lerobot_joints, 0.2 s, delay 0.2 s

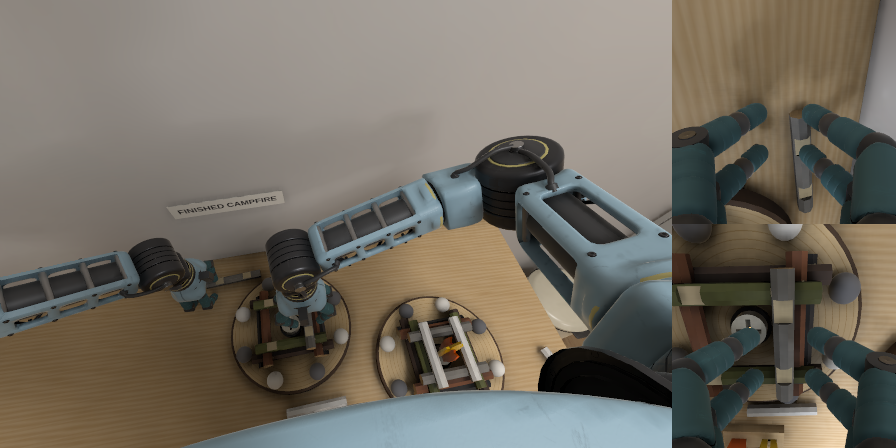R joints 72 16 -107 107 -113 75 8, 317 9 861, -1 0 -100, -2 -100 0, 34, tips 19 -25 131, 19 25 131, -19 25 131, -19 -25 131. L joints 65 52 -106 103 -129 54 64, 437 229 795, 21 0 -98, 98 -6 21, 25, tips 18 21 131, 19 -20 131, -19 -21 131, -19 21 131. Torso joints 776. Base. Camera 123 -12 1463, 54 -11 -84, -19 -98 0
{"right_j1.pos": 71.6, "right_j2.pos": 15.7, "right_j3.pos": -106.7, "right_j4.pos": 106.5, "right_j5.pos": -113.4, "right_j6.pos": 75.2, "right_j7.pos": 7.7, "right_grip.pos": 31, "right_thumb_x.pos": 18.7, "right_thumb_y.pos": -25.2, "right_thumb_z.pos": 130.9, "right_index_x.pos": 18.6, "right_index_y.pos": 25.1, "right_index_z.pos": 131.3, "right_middle_x.pos": -18.6, "right_middle_y.pos": 25.0, "right_middle_z.pos": 130.8, "right_ring_x.pos": -18.6, "right_ring_y.pos": -24.8, "right_ring_z.pos": 131.0, "left_j1.pos": 65.0, "left_j2.pos": 52.5, "left_j3.pos": -106.4, "left_j4.pos": 102.8, "left_j5.pos": -129.0, "left_j6.pos": 54.1, "left_j7.pos": 63.5, "left_grip.pos": 22, "left_thumb_x.pos": 18.2, "left_thumb_y.pos": 20.7, "left_thumb_z.pos": 131.4, "left_index_x.pos": 18.6, "left_index_y.pos": -20.2, "left_index_z.pos": 131.1, "left_middle_x.pos": -18.6, "left_middle_y.pos": -20.6, "left_middle_z.pos": 131.0, "left_ring_x.pos": -18.6, "left_ring_y.pos": 20.7, "left_ring_z.pos": 131.4, "t1.pos": 775.6, "forward.pos": 0.0, "left.pos": 0.0, "turn_left.pos": 0.0}

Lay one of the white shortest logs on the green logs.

{"right_j1.pos": 74.0, "right_j2.pos": 19.8, "right_j3.pos": -105.7, "right_j4.pos": 111.3, "right_j5.pos": -111.7, "right_j6.pos": 76.6, "right_j7.pos": 6.9, "right_grip.pos": 31, "right_thumb_x.pos": 18.7, "right_thumb_y.pos": -25.1, "right_thumb_z.pos": 130.9, "right_index_x.pos": 18.6, "right_index_y.pos": 25.6, "right_index_z.pos": 131.4, "right_middle_x.pos": -18.6, "right_middle_y.pos": 26.1, "right_middle_z.pos": 130.7, "right_ring_x.pos": -18.6, "right_ring_y.pos": -25.8, "right_ring_z.pos": 131.0, "left_j1.pos": 67.0, "left_j2.pos": 50.4, "left_j3.pos": -104.7, "left_j4.pos": 102.4, "left_j5.pos": -123.4, "left_j6.pos": 58.4, "left_j7.pos": 62.7, "left_grip.pos": 30, "left_thumb_x.pos": 18.2, "left_thumb_y.pos": 24.7, "left_thumb_z.pos": 131.4, "left_index_x.pos": 18.6, "left_index_y.pos": -25.2, "left_index_z.pos": 131.1, "left_middle_x.pos": -18.6, "left_middle_y.pos": -24.6, "left_middle_z.pos": 131.0, "left_ring_x.pos": -18.6, "left_ring_y.pos": 24.7, "left_ring_z.pos": 131.4, "t1.pos": 775.6, "forward.pos": -0.2, "left.pos": -0.1, "turn_left.pos": 0.0}
